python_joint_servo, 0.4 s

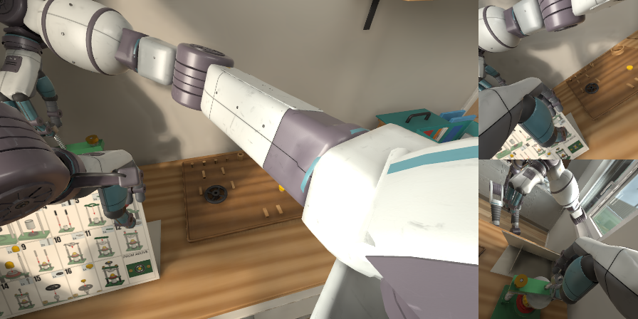R joints 113 24 -69 51 115 -106 -92, 842 -134 344, 2 5 -100, -61 80 2, 22, tips 21 34 154, 34 77 154, 9 76 155. L joints 96 21 -66 132 53 -96 57, 498 -134 296, 0 0 -100, -76 65 0, 36, tips 22 -30 153, 33 -86 155, 9 -86 154. Torso joints 455. Base. Head -52 42. Camera 180 -67 640, 46 -59 -66, -79 -62 0
right.servo_j([1.971, 0.414, -1.204, 0.890, 2.006, -1.855, -1.612])
right.gripper.move(0.022)
right.move_thumb(0.021, 0.034, 0.154)
right.move_index(0.034, 0.077, 0.154)
right.move_middle(0.009, 0.076, 0.155)
left.servo_j([1.678, 0.373, -1.152, 2.308, 0.933, -1.675, 0.993])
left.gripper.move(0.036)
left.move_thumb(0.022, -0.030, 0.153)
left.move_index(0.033, -0.086, 0.155)
left.move_middle(0.009, -0.086, 0.154)
torso.move(0.455)
base.move(0.000, 0.000, 0.000)
head.move(-0.907, 0.726)

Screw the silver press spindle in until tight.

right.servo_j([1.941, 0.537, -1.197, 1.088, 1.993, -1.599, -1.226])
right.gripper.move(0.003)
right.move_thumb(0.022, 0.053, 0.148)
right.move_index(0.033, 0.067, 0.152)
right.move_middle(0.008, 0.069, 0.151)
left.servo_j([1.680, 0.371, -1.151, 2.308, 0.934, -1.677, 0.994])
